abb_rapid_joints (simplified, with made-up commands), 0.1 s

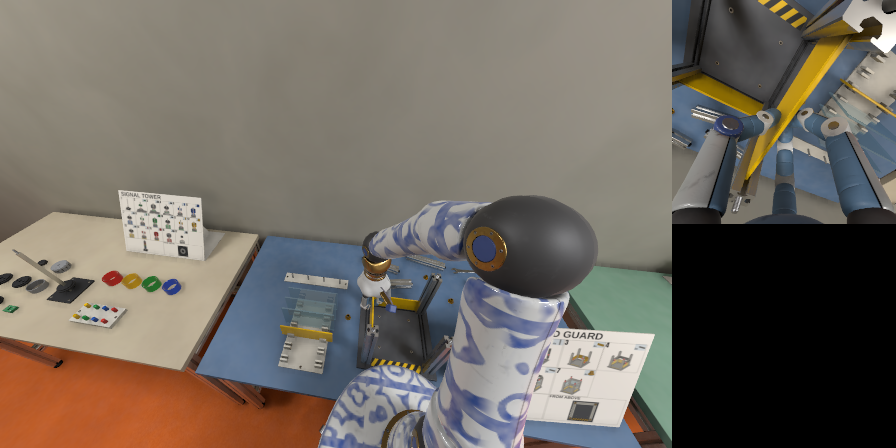R joints 2 18 25 127 -16 39 -56, 389 112 205, 0 -4 -100, -1 100 -4, 2, tips 0 -12 146, 7 5 144, -5 4 146. Torso joints 583. Base. Camera 23 164 853, 73 12 -67, 16 -99 0
MoveAbsJ [2.0,18.0,25.1,127.0,-15.7,38.7,-55.8], v10, fine, tool0;
g_MoveTo 1.6;
Set_thumb [0.0,-11.6,146.0];
Set_index [6.9,4.5,144.2];
Set_middle [-4.9,4.3,145.6];
Set_torso [582.5];
Set_base [0.0,0.0,0.0];

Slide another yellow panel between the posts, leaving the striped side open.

MoveAbsJ [-0.7,23.0,22.3,128.4,-20.4,32.6,-51.5], v200, fine, tool0;
g_MoveTo 0.0;
Set_thumb [0.0,0.6,139.8];
Set_index [-4.0,-2.6,137.2];
Set_middle [7.2,-5.6,136.5];
Set_base [0.1,-0.2,0.0];
